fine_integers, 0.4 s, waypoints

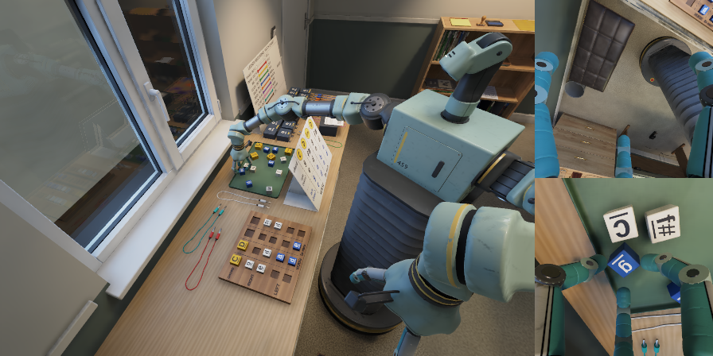R 354 -724 851, 3 -4 -100, 20 98 -4, 44, tips 0 -30 146, 26 15 147, -26 14 147. L 560 208 1352, 0 0 -100, 0 -100 0, 142, tips 0 82 147, 71 -41 147, -71 -41 147. Base. Camera 776 196 1820, -37 -58 -73, -81 59 -6
35406,-72443,85055,3118,30939,-605,4357,0,-2975,14648,2614,1476,14698,-2583,1444,14702,55956,20834,135199,-31407,-7,17,14210,0,8201,14657,7107,-4109,14653,-7108,-4106,14653,0,0,0

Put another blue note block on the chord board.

35414,-72483,83122,3126,30941,-630,4347,0,-2946,14645,2628,1474,14693,-2619,1413,14698,55986,20820,135176,-31415,-2,11,14210,0,8201,14657,7107,-4109,14653,-7108,-4107,14653,1,11,4
